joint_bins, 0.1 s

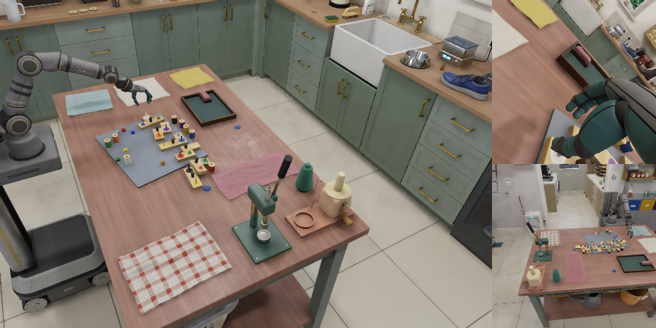R joints -15 23 -19 94 16 23 -10, 605 2 91, 8 0 -100, 100 -4 8, 37, tips 12 15 105, 20 64 105, 5 64 105. Torso joints 522. Base. Camera 243 -1625 1084, 39 65 -65, 88 -48 4

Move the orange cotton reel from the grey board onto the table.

137 116 131 142 132 127 115 115 128 128 128 128 128 128 128 128 128 128 128 128 128
